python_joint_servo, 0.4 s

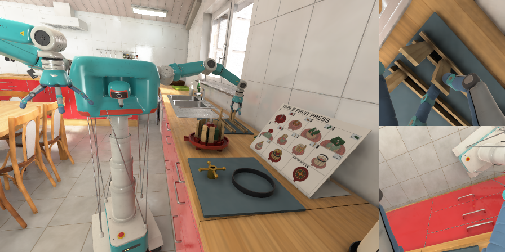R joints 105 74 -88 122 111 -82 -30, 372 -240 246, 1 0 -100, -13 99 0, 126, tips 0 -95 108, 95 0 109, 0 95 109, -93 0 110. L joints 43 108 -107 49 -37 65 5, 97 853 108, -14 5 -99, 34 94 0, 9, tips 0 11 123, 96 0 108, 0 -12 124, -93 0 112. Torso joints 532. Base. Camera 1104 -155 416, -81 48 -32, 49 87 8
right.servo_j([1.831, 1.286, -1.534, 2.128, 1.935, -1.426, -0.532])
right.gripper.move(0.126)
right.move_thumb(0.000, -0.095, 0.108)
right.move_index(0.095, 0.000, 0.109)
right.move_middle(0.000, 0.095, 0.109)
right.move_ring(-0.093, 0.000, 0.110)
left.servo_j([0.742, 1.893, -1.859, 0.853, -0.645, 1.127, 0.081])
left.gripper.move(0.009)
left.move_thumb(0.000, 0.011, 0.123)
left.move_index(0.096, 0.000, 0.108)
left.move_middle(0.000, -0.012, 0.124)
left.move_ring(-0.093, 0.000, 0.112)
torso.move(0.532)
base.move(0.000, 0.000, 0.000)

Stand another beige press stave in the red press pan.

right.move_index(0.095, 0.000, 0.108)
right.move_ring(-0.095, 0.000, 0.108)
left.gripper.move(0.000)
left.move_thumb(0.000, 0.002, 0.120)
left.move_index(0.094, 0.000, 0.110)
left.move_middle(0.000, 0.001, 0.117)
left.move_ring(-0.095, 0.000, 0.110)
